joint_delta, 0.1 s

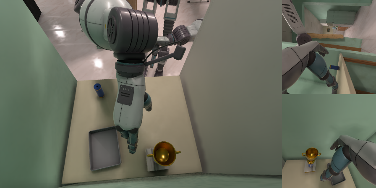R joints 92 5 -46 68 28 -82 52, 954 90 311, 4 21 -98, 99 -12 2, 76, tips 22 -7 153, 22 123 155, 8 55 93. L joints 23 43 -39 129 43 -14 -63, 512 -8 89, 80 -35 -48, 14 89 -42, 119, tips 21 14 152, 30 -130 154, 6 -130 154. Torso joints 467. Base. Camera 1065 111 723, -46 -10 -88, -24 97 2

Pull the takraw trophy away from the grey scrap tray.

R552432447374501526450501t500500500i500500500m500500500 L469425562510401382478500t500500500i500500500m500500500 B500500500
